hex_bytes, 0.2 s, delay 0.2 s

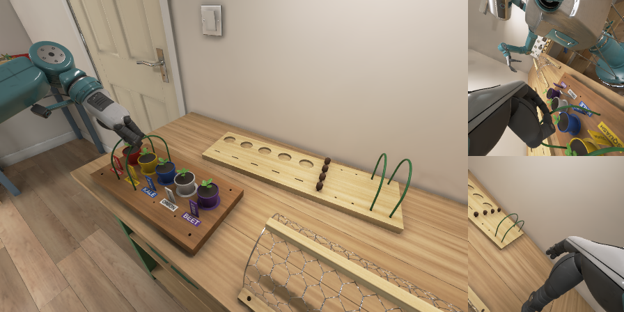R 446 179 102, 0 100 0, 46 0 89, 96, tips 15 -12 123, 21 106 124, 4 106 125. L -232 272 397, 30 94 17, -81 16 57, 0, tips 17 -38 106, 19 -52 108, 7 -44 63. Base. Head 27 37. Camera 418, 0 61 79, 100 0 0

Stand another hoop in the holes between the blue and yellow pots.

80080080080080080000080080080080080080080080080080780481B800800800FFF800800800800800800800800800800800800800800
